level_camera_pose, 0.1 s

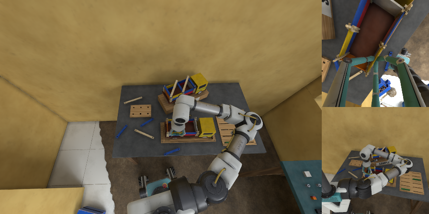R 95 882 301, 0 100 1, 2 1 -100, 1, tips 0 -9 199, 5 4 199, -4 4 199. Base. Camera 1811, 0 87 50, 100 0 0
R524720325500600501502501400001t500500500i500500500m500500500 B500500500

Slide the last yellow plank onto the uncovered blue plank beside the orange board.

R524722325500600501502501400003t500499500i501501500m499500500
